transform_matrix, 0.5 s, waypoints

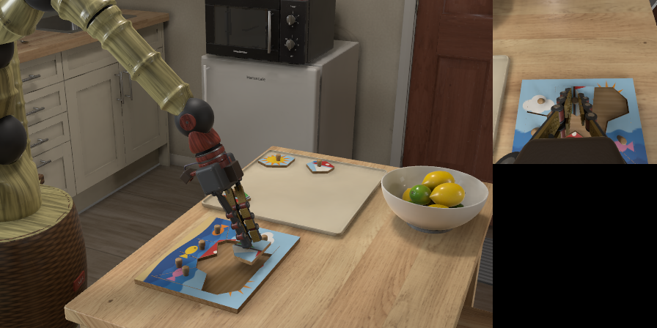R 660 -108 73, 42 -11 -90, -23 -97 1, 13. Base. Camera 903 -1303 743, -19 91 -38, 98 20 0
matrix: 0.877 -0.230 0.422 0.660 -0.204 -0.973 -0.107 -0.108 0.435 0.008 -0.900 0.073; gripper: 0.013
base: 0.000 0.000 0.000

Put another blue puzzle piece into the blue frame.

matrix: 0.877 -0.230 0.422 0.660 -0.204 -0.973 -0.107 -0.107 0.436 0.008 -0.900 0.068; gripper: 0.000
